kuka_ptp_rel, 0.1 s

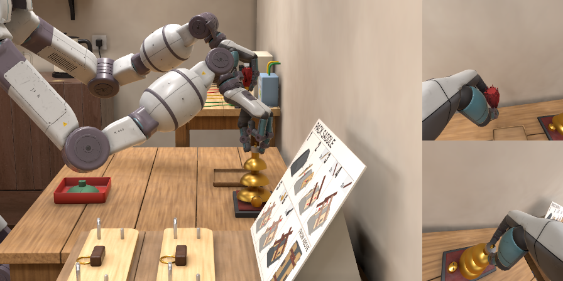R joints 60 9 -20 91 -14 -103 56, 829 -195 180, 1 0 -100, 69 -72 0, 10, tips 15 36 153, 23 78 154, 9 56 79. L joints 71 31 -31 96 43 -76 46, 859 142 305, 5 -40 -91, -100 -9 -1, 0, tips 22 -44 152, 24 -74 154, 9 -56 78. Torso joints 466. Base. Camera 492 -1942 590, 12 97 -22, 99 -12 0

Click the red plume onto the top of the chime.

R: PTP_REL {A1 -0.01, A2 0.01, A3 0.01, A4 0.05, A5 0.00, A6 -0.02, A7 -0.01}
R: GRIP(9.8)
R: SET_thumb({thumb_x -2.4, thumb_y -2.1, thumb_z 0.0})
R: SET_index({index_x 0.0, index_y 1.5, index_z 0.0})
L: PTP_REL {A1 0.00, A2 0.01, A3 0.00, A4 0.05, A5 -0.01, A6 -0.02, A7 0.02}
L: GRIP(0.0)
